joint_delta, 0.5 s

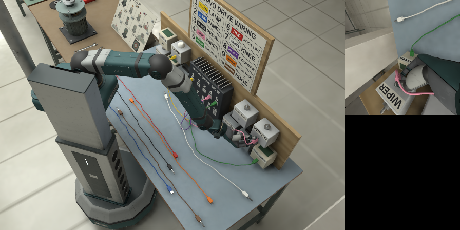R joints 89 72 80 -42 168, 69 -769 986, 14 -94 30, -15 -32 -94, 3, tips 16 34 125, 16 58 126, 6 45 62. Torso joints 766. Base. Camera -733 -624 2158, 57 17 -80, 29 -96 0

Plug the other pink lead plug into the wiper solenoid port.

R492508478515501497t503531487i506468484m500500500 B500500500
